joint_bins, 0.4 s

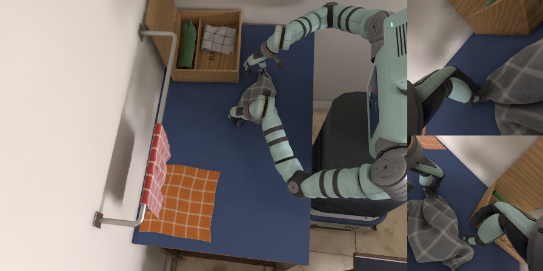R joints 31 48 -21 124 74 -109 84, 463 -217 101, -9 11 -99, 100 1 -9, 31, tips 13 18 104, 18 61 105, 3 60 105. L joints 52 8 -50 85 38 -97 89, 518 -58 15, -1 -5 -100, -100 9 0, 0, tips 12 -29 105, 16 -42 105, 2 -42 106. Torso joints 226. Base. Camera 453 565 1364, 13 -37 -92, -99 -12 -9

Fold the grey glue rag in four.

128 127 127 130 128 126 131 87 128 129 128 128 126 128 128 127 128 129 129 132 133 132 121 128 0 128 126 128 128 129 128 128 129 128 128 128 128 128
